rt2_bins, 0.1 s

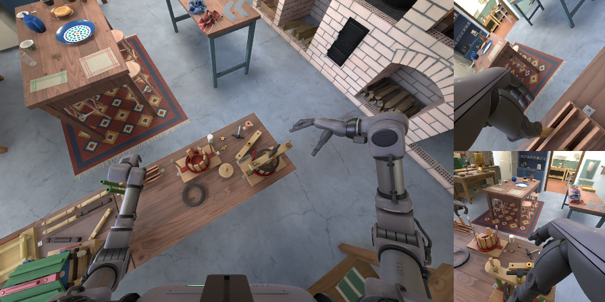R 461 -291 459, -26 42 -87, 86 52 0, 96, tips 15 -12 123, 26 105 124, 5 106 125, -16 106 122, -40 102 103. L 445 490 164, -8 14 -99, -95 -31 3, 37, tips 15 -22 125, 23 -76 126, 5 -73 125, -11 -40 66, -27 -37 59. Base. Head 0 69. Camera 216 0 981, 36 0 -93, 0 -100 0

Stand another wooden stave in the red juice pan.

0 128 128 128 128 128 128 0 128 128 128 128 128 128 128 128 128 128 128 128 128 128 128 124 138 124 128 126 136 171 128 125 128 128 128 128 128 130 128 128 128 128 128 128 128 128 128 128 128 128
